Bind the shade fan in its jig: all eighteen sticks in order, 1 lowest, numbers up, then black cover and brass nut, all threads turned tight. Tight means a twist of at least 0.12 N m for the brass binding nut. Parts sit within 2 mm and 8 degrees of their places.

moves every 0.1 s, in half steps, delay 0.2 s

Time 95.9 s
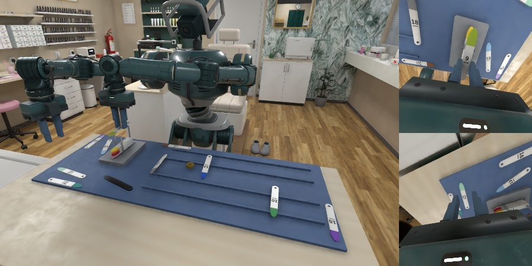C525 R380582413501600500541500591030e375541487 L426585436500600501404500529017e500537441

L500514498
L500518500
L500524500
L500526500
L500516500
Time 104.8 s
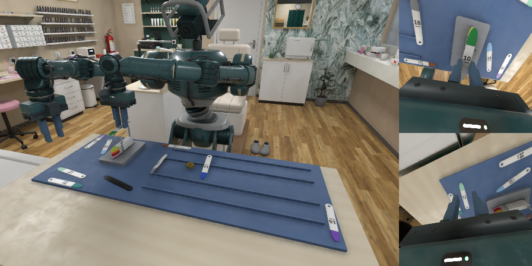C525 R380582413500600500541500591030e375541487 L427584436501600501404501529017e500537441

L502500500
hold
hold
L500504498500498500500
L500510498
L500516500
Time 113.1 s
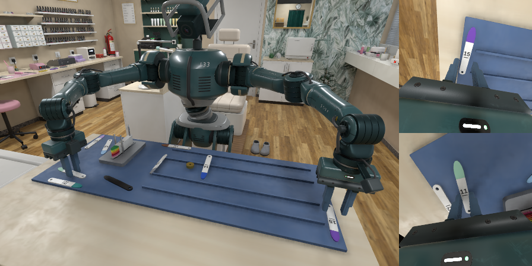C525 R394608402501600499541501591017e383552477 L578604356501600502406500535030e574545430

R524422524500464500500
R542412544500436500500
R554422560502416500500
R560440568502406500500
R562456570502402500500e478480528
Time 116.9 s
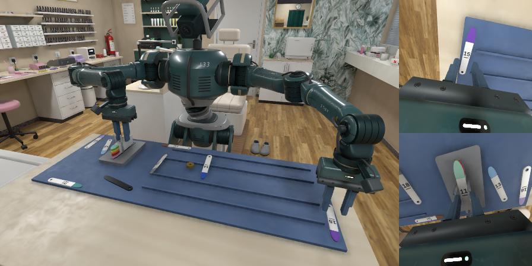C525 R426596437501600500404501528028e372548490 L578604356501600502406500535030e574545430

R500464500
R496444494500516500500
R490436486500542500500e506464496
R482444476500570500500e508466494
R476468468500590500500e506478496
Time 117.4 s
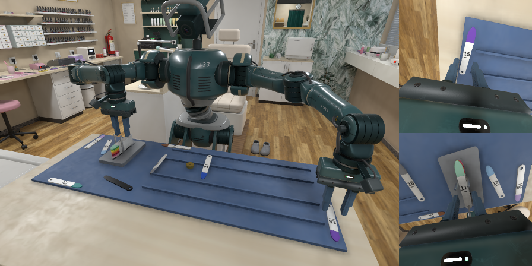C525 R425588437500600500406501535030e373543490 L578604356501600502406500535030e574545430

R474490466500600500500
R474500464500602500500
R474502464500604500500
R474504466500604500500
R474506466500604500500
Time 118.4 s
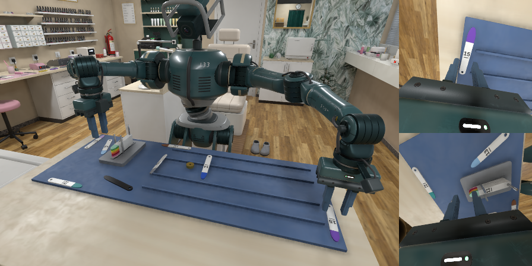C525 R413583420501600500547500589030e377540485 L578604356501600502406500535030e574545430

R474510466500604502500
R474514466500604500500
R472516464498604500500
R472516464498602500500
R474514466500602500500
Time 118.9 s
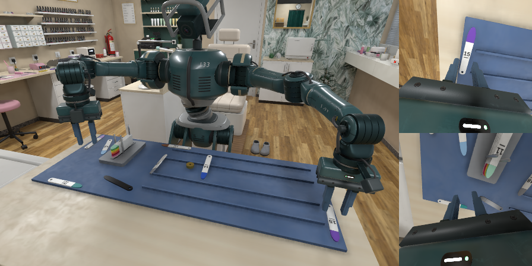C525 R405586410501600500600499505030e381540480 L578604356501600502406500535030e574545430

R474516466500602500500
R474520464500606500500
R474522466500604500500
R474524466500604500500
R474526466500602502500
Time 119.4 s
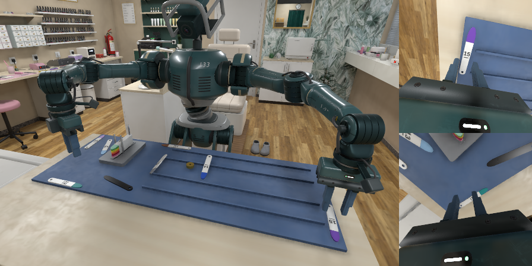C525 R398591400501600499562499422030e388542474 L578604356501600502406500535030e574545430

R476530468500594502500
R480534472500582500500
R484534480500560500500
R490530488500536500500
R496520494500518502500
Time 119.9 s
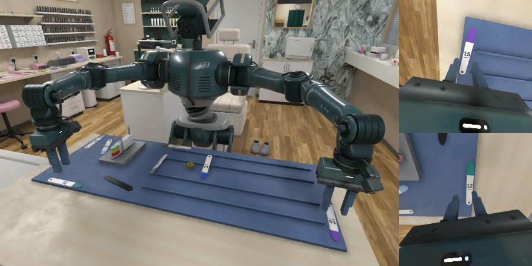C525 R392598392501600499484500401030e397547467 L578604356501600502406500535030e574545430

hold
R500502500
hold
hold
R500516498
R500530498498500500500
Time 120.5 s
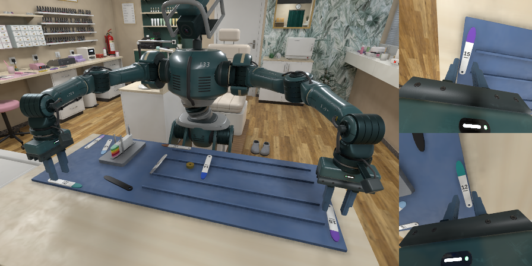C525 R391602391500600500472500404030e399548466 L578604356501600502406500535030e574545430

R500536498
R498526500
R500516500
hold
hold
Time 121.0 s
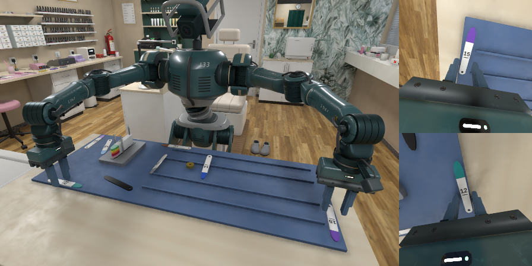C525 R391608391500600499472499404030e399551466 L578604356501600502406500535030e574545430

R500502500500500500470
hold
hold
hold
hold
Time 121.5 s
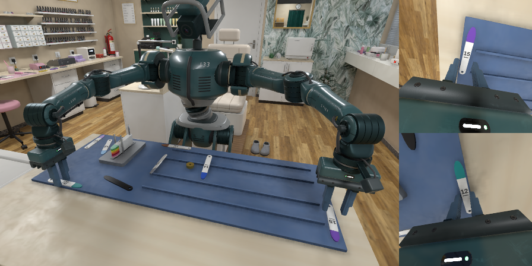C525 R391608391500600499472499404017e399551466 L578604356501600502406500535030e574545430

hold
R498498498
R500478498
R502452502500492500500
R512436514500456500500
R520438528502418500500
R526450536502398500500
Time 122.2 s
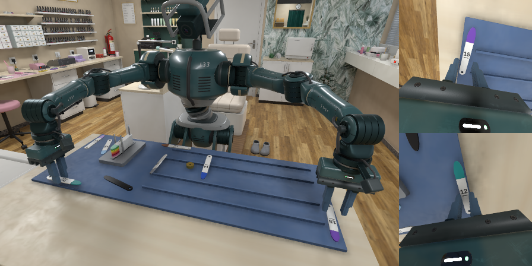C525 R392602391500600499478499403017e396547468 L578604356501600502406500535030e574545430

R528462536500392498500
R528472538500390498500e462482530
R528476538502392500500e470484528
R528478538502390500500e474488526
R528482536502392500500e478488524
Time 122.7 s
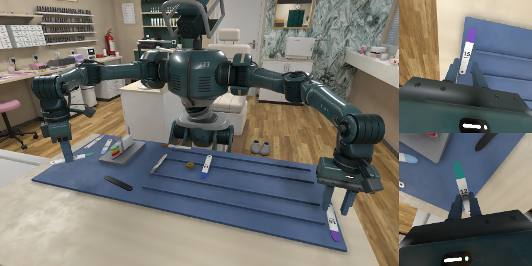C525 R398592399500600499557499418017e387542474 L578604356501600502406500535030e574545430

R528484536500392500500e478492522
R528484536500390500500
R528486536502390498500
R528488536502392498500
R528488538500390500500
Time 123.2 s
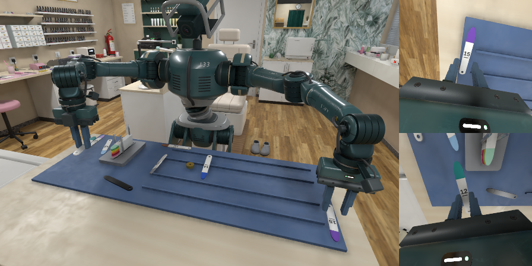C525 R405587410500600499600500504017e381540481 L578604356501600502406500535030e574545430

R528488538500390500500
R528488538500390500500
R528490536502390498500
R528492538502390500500
R528492536500392500500
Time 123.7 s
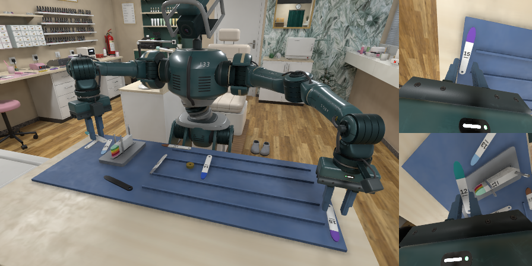C525 R412584419500600499552501586017e377540485 L578604356501600502406500535030e574545430

R528494538500390500500e490496514
R528494538502390498500
R528496536502390500500
R526498536500392500500
R524502532500404500500
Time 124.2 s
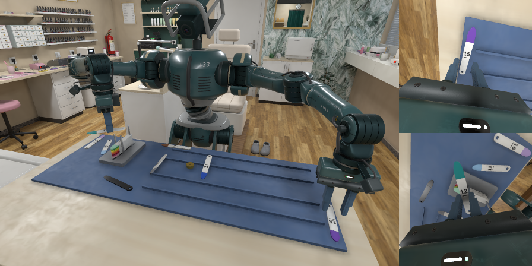C525 R420582429500600500456500590017e374540488 L578604356501600502406500535030e574545430

R520504528500422498500
R514508518500448500500
R508512510500470500500
hold
R500504500502496500500
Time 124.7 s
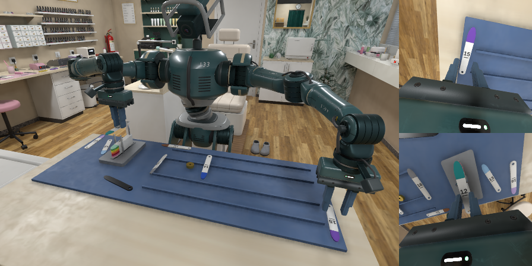C525 R425583437500600500406500533017e373542490 L578604356501600502406500535030e574545430

hold
R500500500500500500500
R500500500
R500504500
R500510498
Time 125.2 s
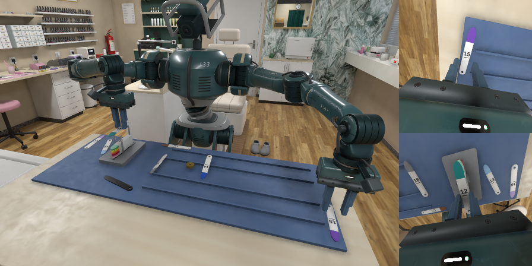C525 R426584438500600500404500528017e373543490 L578604356501600502406500535030e574545430

R500514498
R500518500
R500524502
R500526502
R500516500
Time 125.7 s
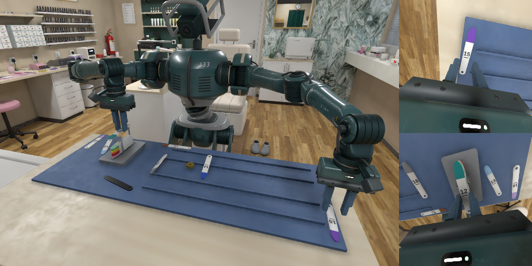C525 R426587437500600500404500528017e373544490 L578604356501600502406500535030e574545430

R500506500
hold
hold
R500520498
R500536498e498508502
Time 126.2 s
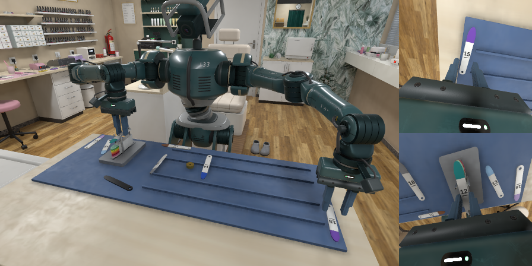C525 R426590438500600500404500528017e373545490 L578604356501600502406500535030e574545430

R500530500
hold
hold
hold
R500500500500500500513
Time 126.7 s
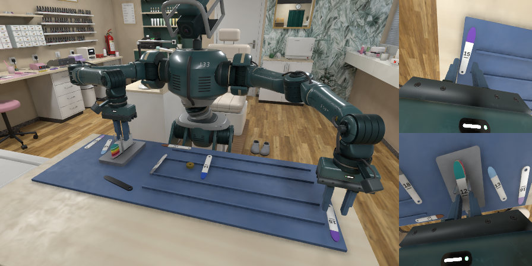C525 R426595437500600500404500528017e372547490 L578604356501600502406500535030e574545430

hold
hold
hold
R498498500
R498480500
R492464504500496500500
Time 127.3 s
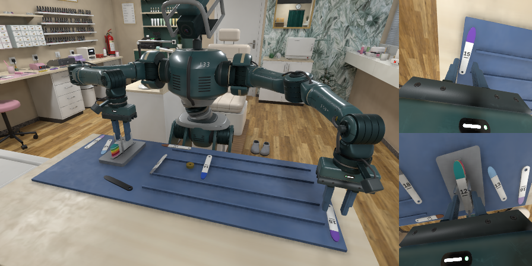C525 R426595437500600500404500528030e372547490 L578604356501600502406500535030e574545430

R464466522500482500500
R434484540500466500500
R418514549500460500500
R422538547500460500500
R438552538500468500500
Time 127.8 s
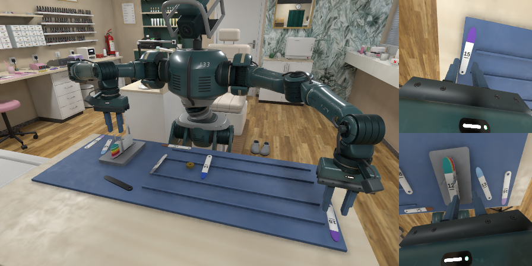C525 R416589443500600500401500512030e368545497 L578604356501600502406500535030e574545430

R456552526500476500500
R476542516500486500500
R490530506
R498516502
hold
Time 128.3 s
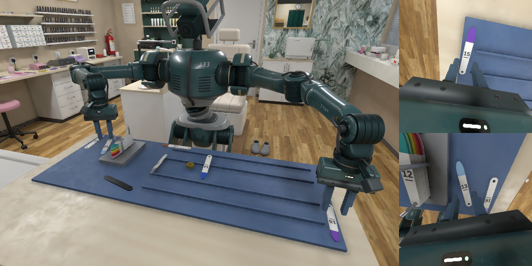C525 R404601450501600499401501489030e362551512 L578604356501600502406500535030e574545430

hold
R500498500
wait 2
R500516500502500500500
R502530500
R502534500
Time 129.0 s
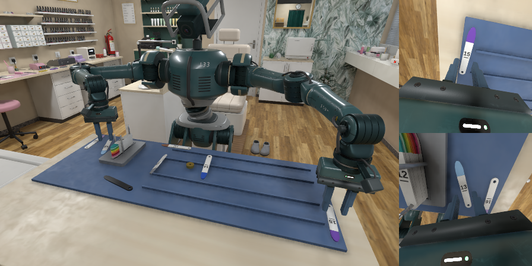C525 R404603450501600499401501490030e362551513 L578604356501600502406500535030e574545430

R500526500
R500514500
R500506500
hold
hold
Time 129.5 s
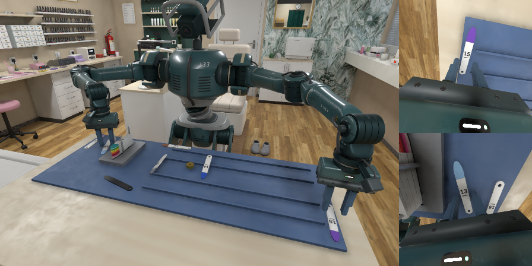C525 R404609450501600500401501490030e362553512 L578604356501600502406500535030e574545430

R500502500500500500470
hold
hold
hold
hold
hold
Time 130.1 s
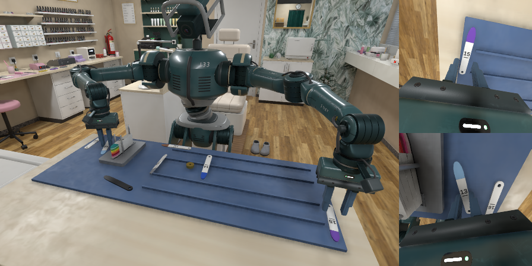C525 R404609450500600500401500490017e362553512 L578604356501600502406500535030e574545430

R502490500
R504468498
R514438490500506500500e504474482
R530412482500516500500e512462466
R548404470500526500500
R564412460500534500500
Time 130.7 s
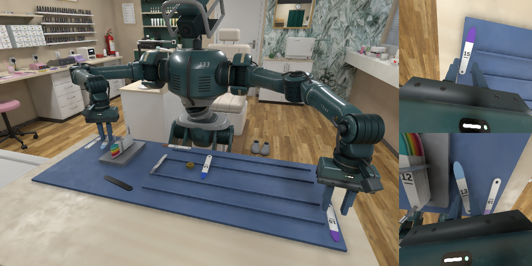C525 R407597448501600500400501495017e363549509 L578604356501600502406500535030e574545430

R572432456500538500500
R570456458500536500500
R556482468500528500500
R532504482500516500500
R512514492498508500500
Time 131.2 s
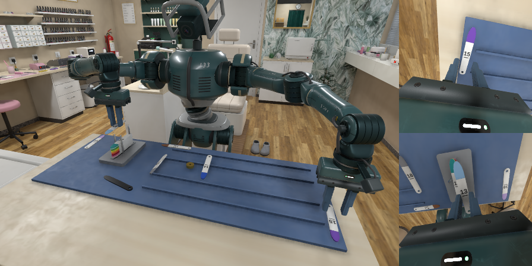C525 R423582439500600500403500523017e370542494 L578604356501600502406500535030e574546430

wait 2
R500500500
hold
R500502500
R500506498
R500510498
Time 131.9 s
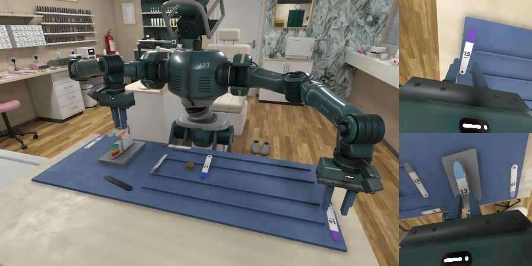C525 R426584438500600500404500528017e373542490 L578604356501600502406500535030e574546430

R500516498
R500520500
R500526500
R500522500
hold
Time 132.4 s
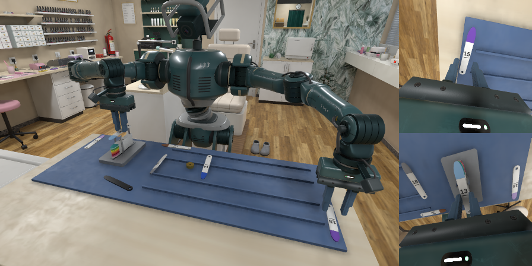C525 R426588437500600500404500528017e373544490 L578604356501600502406500535030e574546430

hold
hold
R500516500
R500530500
R500526500
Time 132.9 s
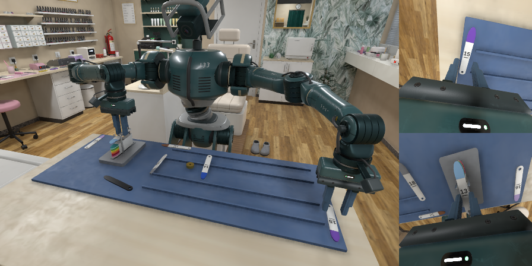C525 R426590437500600500404500528017e373546490 L578604356501600502406500535030e574546430

hold
hold
hold
R500502500502500500513
hold
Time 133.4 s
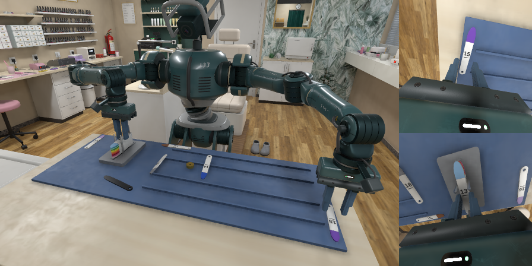C525 R426594437500600499404500528017e372547490 L578604356501600502406500535030e574546430

hold
hold
R502486500
R502462500
R528456490e516472480
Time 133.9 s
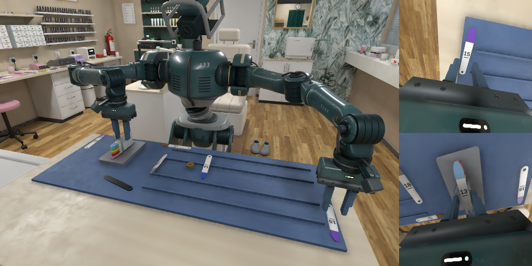C525 R426593437500600500404500528030e373547490 L578604356501600502406500535030e574546430

R576470475
R614490463500498500500
R626504461500496500500
R626512461
R624516461
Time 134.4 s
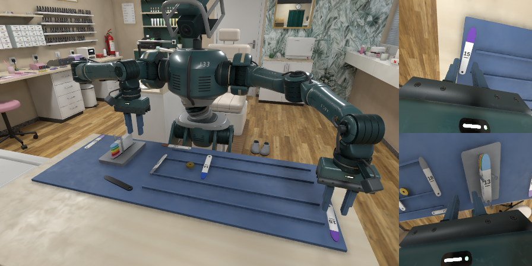C525 R443587432500600500404500527030e381542480 L578604356501600502406500535030e574545430

R624520461498498500500
R624522461498496500500
R624524461
R622526461500498500500
R614528463
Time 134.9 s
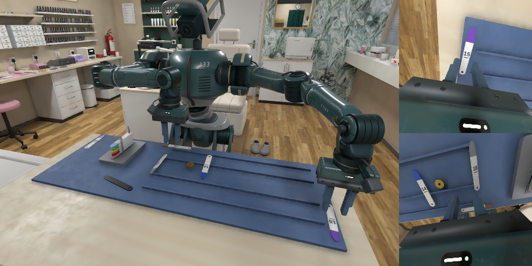C525 R475592422499600500403499525030e408543462 L578604356501600502406500535030e574545430

R598528467498498500500
R572524476
R544518484498498498500
R522512490
R508506496
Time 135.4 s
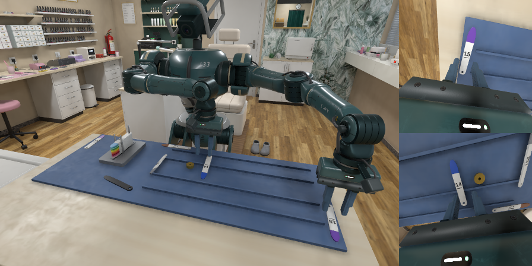C525 R501599414499600501403499523030e440546457 L578604356501600502406500535030e574545430

hold
hold
hold
R498510492508500498500
R496518488514500496500
R498526492516500494500
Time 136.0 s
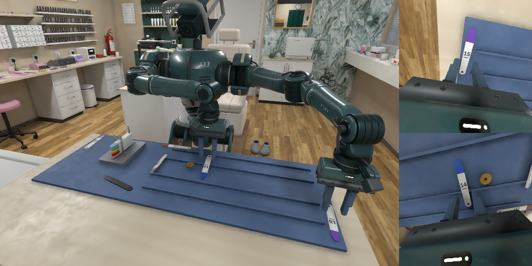C525 R502599414500600500403500523030e441548457 L578604356501600502406500535030e574545430

R500526500512500496500
R502526504506500498500
R502520504
R500514502
hold
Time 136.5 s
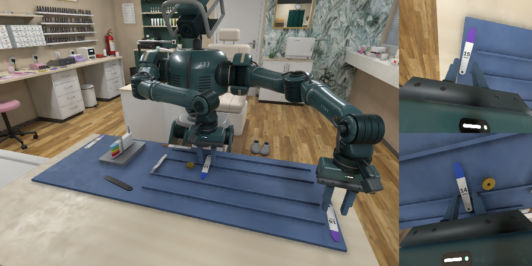C525 R502605412503599511403501523030e444551457 L578604356501600502406500535030e574545430

hold
hold
R500500500500500500470
hold
hold
hold
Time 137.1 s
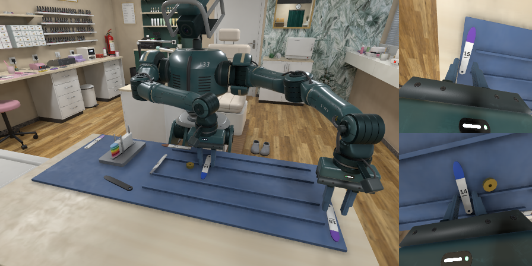C525 R502607413503599511403501523022e444552457 L578604356501600502406500535030e574545430

hold
hold
R496488500
R488466502498500500500
R462446510496502500500
R428432522494502502500
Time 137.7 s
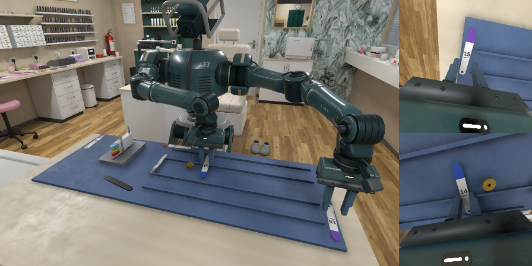C525 R501605413503599510403501523017e444552457 L578604356501600502406500535030e574545430

R398432533494502502500
R384442537494502502500
R378454541494502502500
R376464541494502502500
R374470541496502502500
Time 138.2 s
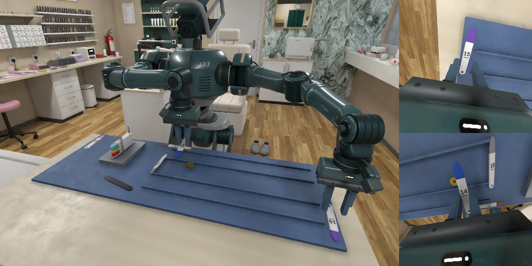C525 R479590420502600504403501525017e419544459 L578604356501600502406500535030e574545430

R372474541498502502500
R372480543498502502500
R370486545500504502500e405492579
R382492543e419496579
R398496537
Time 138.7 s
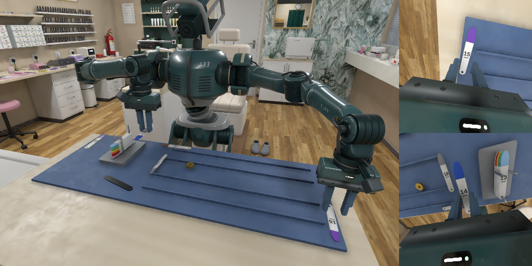C525 R446583430501600499404501526017e389541473 L578604356501600502406500535030e574545430

R422504527
R454512514
R478514506
hold
R498502500500502500500
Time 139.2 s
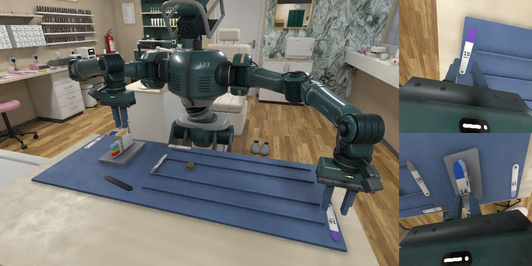C525 R426583437501600500404501527017e374542489 L578604356501600502406500535030e574545430

hold
hold
R500504500 L500516500
R500508500500502500500 L500528500500500502500
R500514500 L500532500
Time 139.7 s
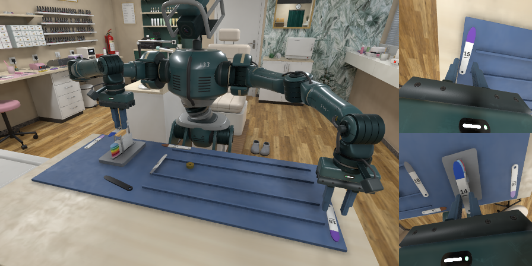C525 R426584438501600500404501528017e373543490 L578605356501600502406500535030e574546430

R500518500 L500524498
R500524500 L500516500
R500526500
hold
R502506500 L500502500
